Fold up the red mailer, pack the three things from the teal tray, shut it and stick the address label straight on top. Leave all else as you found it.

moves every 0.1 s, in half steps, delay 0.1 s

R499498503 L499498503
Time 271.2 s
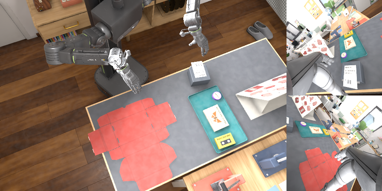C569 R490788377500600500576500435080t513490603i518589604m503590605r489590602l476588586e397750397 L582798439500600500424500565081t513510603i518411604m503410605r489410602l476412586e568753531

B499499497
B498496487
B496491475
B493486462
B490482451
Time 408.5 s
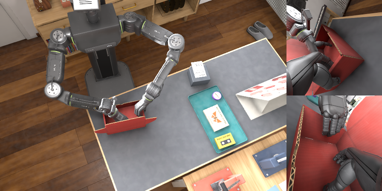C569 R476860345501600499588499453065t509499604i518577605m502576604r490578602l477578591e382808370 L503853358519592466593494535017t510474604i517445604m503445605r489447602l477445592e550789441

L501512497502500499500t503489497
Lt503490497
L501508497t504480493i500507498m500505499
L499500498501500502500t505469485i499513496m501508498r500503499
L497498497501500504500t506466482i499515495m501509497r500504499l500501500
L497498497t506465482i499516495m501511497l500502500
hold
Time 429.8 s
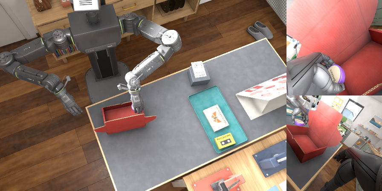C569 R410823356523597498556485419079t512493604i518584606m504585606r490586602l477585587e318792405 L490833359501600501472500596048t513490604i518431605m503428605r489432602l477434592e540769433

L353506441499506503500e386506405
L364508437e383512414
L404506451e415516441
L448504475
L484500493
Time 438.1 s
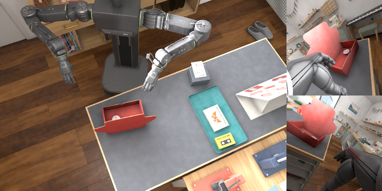C569 R399823407520597489516485402079t512493604i518584606m504585606r490586602l477585587e336792491 L509823393479598494540514591066t513500604i518422605m503421605r489421602l477423591e589785461

B467560415
B468560416
L503500501 B469558418
B469556421
B471553425
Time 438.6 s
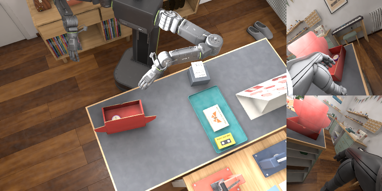C569 R405823443516597483486485402079t512493604i518584606m504585606r490586602l477585587e370792542 L505823396478598501565514574066t513500604i518422605m503421605r489421602l477423591e602785436

B473549430
B475545436
B477540443
B479535450
B482529458
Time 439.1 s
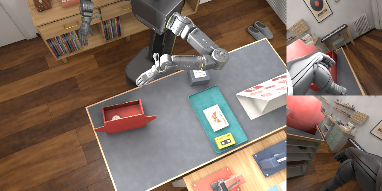C569 R418823469511597480462485409079t512493604i518584606m504585606r490586602l477585587e408792574 L504823399479598506582514556066t513500604i518422605m503421605r489421602l477423591e607785414

B486523466
B490517475
B494511484
hold
hold
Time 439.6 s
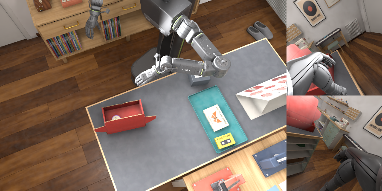C569 R425823480508597479452485414079t512493604i518584606m504585606r490586602l477585587e428792585 L503823401480597509587514546066t513500604i518422605m503421605r489421602l477423591e608785404

hold
hold
hold
hold
hold
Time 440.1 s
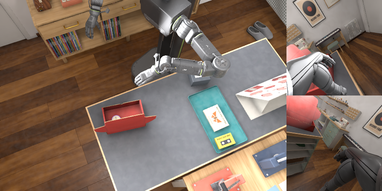C569 R425823480509597479452485414079t512493604i518584606m504585606r490586602l477585587e428792585 L503823401480598509588514546066t513500604i518422605m503421605r489421602l477423591e608785404

hold
hold
L534502465500480496500t500506500i500494500m500495500r500494500l500494498
L567506429501460491500t500508500i500491500m500492500r500493500
L592508400501444487500r500493500l500494497
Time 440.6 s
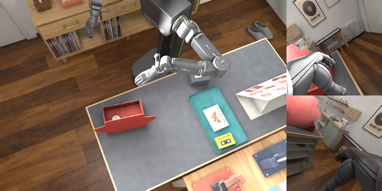C569 R425823480509597479452485414079t512493604i518584606m504585606r490586602l477585587e428792585 L503823400480598508587514548069t513501605i518420605m503420605r489419602l477422591e608785404

L601510390501440485500l499494497
L602512388500438483500t500501500
L602512388500438483500
L604512387500438483500
L604510387500438483500
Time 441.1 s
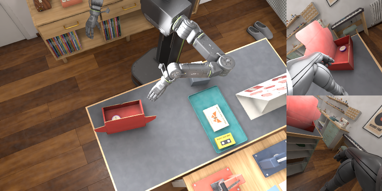C569 R425823480509597479452485414079t512493604i518584606m504585606r490586602l477585587e428792585 L523825378487599503562506579081t513508604i518413605m503413605r489413602l477416588e617792410

L604510387500438483500
L605510389500438483500
L611512393499444485500
L619512398498452490500
Re499498498 L628514403498460494500e514518514
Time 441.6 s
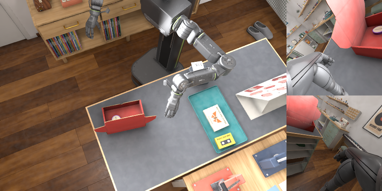C569 R425823480509597479452485414079t512493604i518584606m504585606r490586602l477585587e428792585 L544828355497600501524500597081t513508604i518413605m503413605r489413602l477416588e618793412

L634514408499466496500e513518516
L634516410499468498500e509520512
L634516410497468499500e507508506
L635516411497468499500e500502500
L637516417497468499500
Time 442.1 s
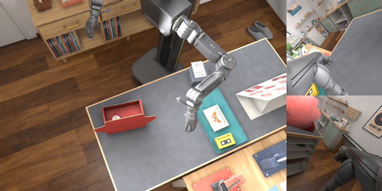C569 R425823480509597479452485414079t512493604i518584606m504585606r490586602l477585587e428791585 L570831335499600501499499600081t513508604i518413605m503413605r489413602l477416588e621796414

L644516434499470496500
L649518453499474496500
L656520470497476499500
L659522484497476499500
L661522489497476499500
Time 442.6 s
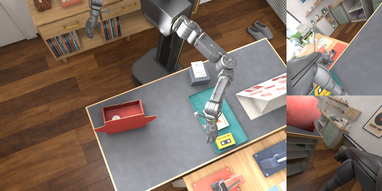C569 R425823480509597479452485414079t512493604i518584606m504585606r490586602l477585587e428791585 L599835321499600501479499598081t513508604i518413605m503413605r489413602l477416588e622796415

L654526494499478498500
L629540495499482498500e500508500
L593554496499488498500e496508500
L555546498
L526526501497496497500
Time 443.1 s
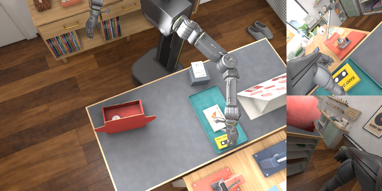C569 R425823480509597479452485414079t512493604i518584606m504585606r490586602l477585587e428791585 L627842319499600501465499594081t513508604i518413605m503413605r489413602l477416588e623798416

hold
L503498503499498498500
hold
hold
hold
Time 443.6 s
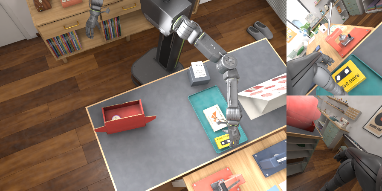C569 R425823480509597479452485414079t512493604i518584606m504585606r490586602l477585587e428791585 L631846319500600500464500593081t513508604i518413605m503413605r489413602l477416588e623798416

L499524503
L496548501500502500500
L498562501
L498556501
L499540503
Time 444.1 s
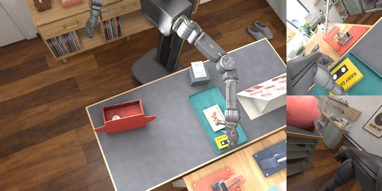C569 R425823480509597479452485414079t512493604i518584606m504585606r490586602l477585587e428791585 L630852319500600500464500593081t513508604i518413605m503413605r489413602l477416588e622798415

L500526504e496492495
L499514509e503492501
L496508512
L496506512
L497506510
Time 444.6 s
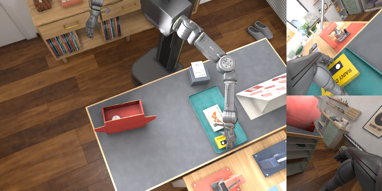C569 R425823480509597479452485414079t512493604i518584606m504585606r490586602l477585587e428791585 L630858319500600500464500593081t513508604i518413605m503413605r489413602l477416588e621796415

L498504507
L500502504
hold
hold
hold
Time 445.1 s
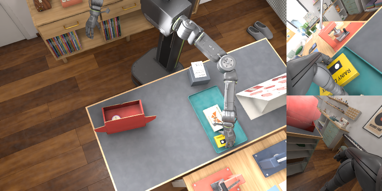C569 R425823480509597479452485414079t512493604i518584606m504585606r490586602l477585587e428791585 L630859320500600500464500593081t513508604i518413605m503413605r489413602l477416588e622797415

hold
L499498503i500501500
L497498503
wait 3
Lt500496501i500505501m500502500r500502500l500503502
Lt500490501i500511501m500508500r500508500l500505502
Lt500488500i500512500m500512500r500512500
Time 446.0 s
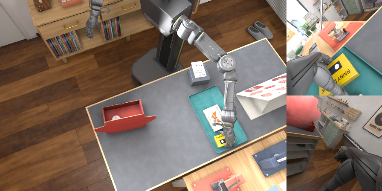C569 R425823480509597479452485414079t512493604i518584606m504585606r490586602l477585587e428791585 L629859321500600500464500593078t513506605i518416605m503414605r489414602l477417588e622797415

Li500504500m500511500r500510500
Lt500502500m501500500r500499500l500504502
Lt499491502i500503501m500499500r501500500
Lt499481502i500509501m500502500r500501500
Lt500474500i499512501m500505500r500503500
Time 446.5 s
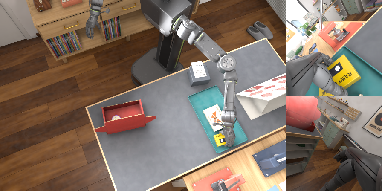C569 R425823480509597479452485414079t512493604i518584606m504585606r490586602l477585587e428791585 L629859321500600500464500593067t513501605i518422606m503420605r490420602l477423591e622797415

Lt500477499i499513500m500506499r500504500
hold
Li500514500m500507500
Lt500479500i500513500r500505500
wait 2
L499492503
L500466504
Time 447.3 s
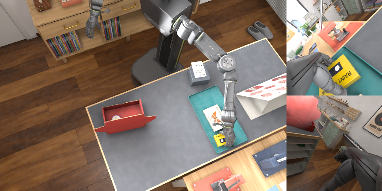C569 R425823480509597479452485414079t512493604i518584606m504585606r490586602l477585587e428791585 L629859320500600500464500593065t513500605i518423605m503421605r489421602l477424591e622797415

L499436503
L495402504
L484384504498502501500
L446396506500506500500
L406420506500510500500
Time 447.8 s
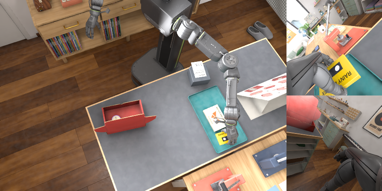C569 R425823480509597479452485414079t512493604i518584606m504585606r490586602l477585587e428791585 L628844321500600500465500594065t513500605i518423605m503421605r489421602l477424591e624797418

L367450506500512500500
L347468508500514500500
L336478514500516500500
L335482523500518500500
L341486542501522502500
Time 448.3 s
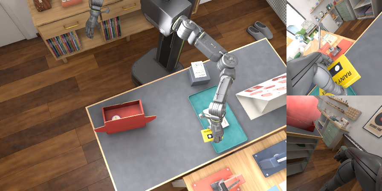C569 R425823480509597479452485414079t512493604i518584606m504585606r490586602l477585587e428791585 L601835322501600500473501596065t513500605i518423605m503421605r489421602l477424591e623795416

L346490562501526502500
L350494577501528502500
L351496585501530502500t499477500m501505500r501505501l499500500
L352498589503532501500
L353498591503532501500
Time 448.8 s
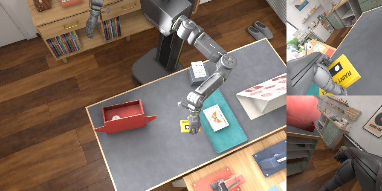C569 R425823480509597479452485414079t512493604i518584606m504585606r490586602l477585587e428791585 L569833335500600499491501600065t513500605i518423605m503421605r489421602l477425592e621793414

L362498598503530501500m500505500r500504500
L371498610503528501500
L387500623503524501500
L397502628503520501500
L398502602503508501500
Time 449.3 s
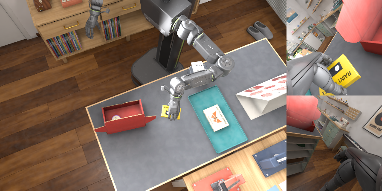C569 R425823480509597479452485414079t512493604i518584606m504585606r490586602l477585587e428791585 L543833356500600499510501599065t513500605i518423605m503421605r489421602l477425592e616792410

L397500566503496501500l501498499e422460449
L384500528502484499500e388420438
L370496497500472500500e345394438
L358496476499464498500e315394447
L346496463500460500500e294406466
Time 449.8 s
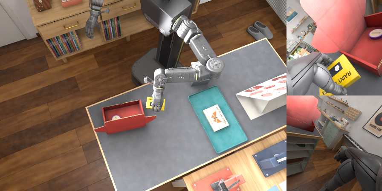C569 R425823480509597479452485414079t512493604i518584606m504585606r490586602l477585587e428791585 L519834365500600500503500600065t513500605i518423605m503421605r489421602l478426592e599782400

L343500454498460501500e284436485
L345504442498460501500l498497499e287466503
L368506448499468503500e315488516
L414506467499480503500e380498516
L460502485
